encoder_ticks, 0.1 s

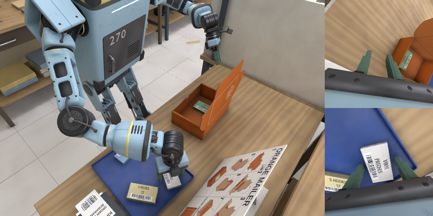R joints 62 34 -59 71 57 -84 68, 526 -283 799, 0 0 -100, 61 79 0, 76. L joints 13 61 -11 128 50 -70 -121, 408 337 931, 49 -17 -86, 24 -92 32, 36. Torso joints 496. Base. Camera 720 -615 1582, -40 56 -73, 82 58 0
2748,2430,1371,2860,2696,1095,2822,76,2191,2746,1922,3507,2617,1251,666,36,496,0,0,2048

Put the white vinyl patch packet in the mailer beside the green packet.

2748,2430,1371,2860,2696,1094,2822,70,2191,2746,1922,3507,2618,1251,666,36,496,0,0,2048
